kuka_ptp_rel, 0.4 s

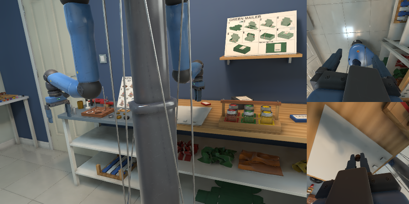R joints 45 2 96 0 -98 44, 337 -476 916, 0 0 -100, -100 -1 0, 17. L joints 31 -7 111 0 -104 0, 344 376 946, 0 0 -100, 52 -86 0, 94. Torso joints 830. Base. Camera -855 252 1284, 91 -32 -26, -34 -94 -7

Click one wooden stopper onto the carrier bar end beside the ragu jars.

R: PTP_REL {A1 5.47, A2 -2.13, A3 4.97, A4 0.04, A5 -2.72, A6 -5.47}
R: GRIP(11.3)
L: PTP_REL {A1 0.33, A2 -0.19, A3 0.24, A4 0.10, A5 0.02, A6 -0.30}
SET_base({forward 0.4, left -0.1, turn_left -0.01})
